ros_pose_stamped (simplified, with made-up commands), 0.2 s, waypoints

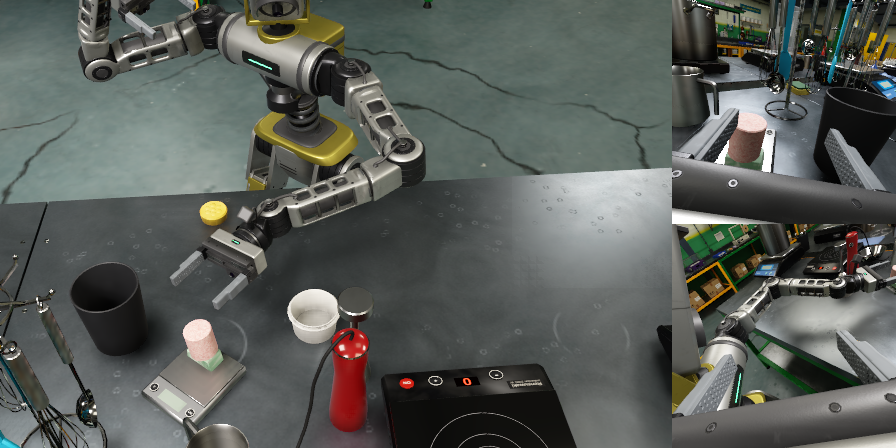R 284 -87 1352, -5 94 -34, 99 0 -14, 110. L 674 342 1132, 100 2 -5, 1 -100 -10, 95. Camera 1143 988 2031, -58 -43 -70, -60 80 0
right_pose: {position: {x: 0.2841, y: -0.0872, z: 1.3516}, orientation: {x: -0.608, y: -0.548, z: -0.363, w: 0.446}}
right_gripper: {position: 0.1100}
left_pose: {position: {x: 0.6743, y: 0.3421, z: 1.1322}, orientation: {x: -0.725, y: 0.029, z: -0.687, w: 0.038}}
left_gripper: {position: 0.0949}

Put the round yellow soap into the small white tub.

right_pose: {position: {x: 0.2841, y: -0.0871, z: 1.3516}, orientation: {x: -0.608, y: -0.548, z: -0.363, w: 0.446}}
left_pose: {position: {x: 0.6621, y: 0.3081, z: 1.1322}, orientation: {x: -0.723, y: 0.066, z: -0.688, w: -0.005}}
